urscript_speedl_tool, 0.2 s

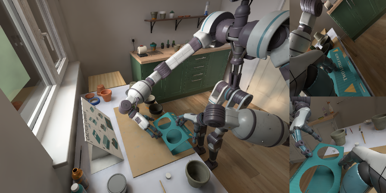R 44 682 659, 72 65 23, 26 6 -96, 119, tips 21 -14 152, 30 129 154, 6 130 154. L 222 626 558, -21 98 -3, 38 5 -92, 119, tips 21 14 152, 30 -122 156, 6 -131 154. Base. Camera 760, -3 55 84, 100 5 0

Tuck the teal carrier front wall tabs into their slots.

speedl(in_tool([0.021, -0.002, 0.017, 0.03, -0.10, 0.00]), a=5) # right
rq_move(0) # right
set_thumb([0.000, 0.000, 0.000]) # right
set_index([0.000, 0.000, 0.000]) # right
set_middle([0.000, 0.000, 0.000]) # right
speedl(in_tool([0.065, -0.016, 0.018, -0.05, -0.17, -0.01]), a=5) # left
rq_move(3) # left
set_thumb([0.000, 0.000, 0.000]) # left
set_index([0.001, 0.008, 0.002]) # left
set_middle([0.000, 0.000, 0.000]) # left
set_base([0.000, 0.000, 0.00])
